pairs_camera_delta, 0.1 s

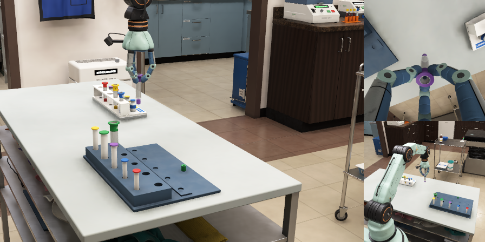R -135 -133 1561, -2 95 32, 50 -27 83, 11, tips 0 -13 146, 13 7 146, -11 7 146. Base. Camera 540, 2 -95 -31

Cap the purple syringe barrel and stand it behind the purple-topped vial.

position x=-22 y=-22 z=+45 rotation rx=+0.0 ry=-1.0 rz=-0.3 grip=-11 thumb thumb_x=+0 thumb_y=+14 thumb_z=-7 index index_x=-18 index_y=-10 index_z=-11 middle middle_x=+17 middle_y=-10 middle_z=-11 | base forward=+0 left=+0 turn_left=+0.0
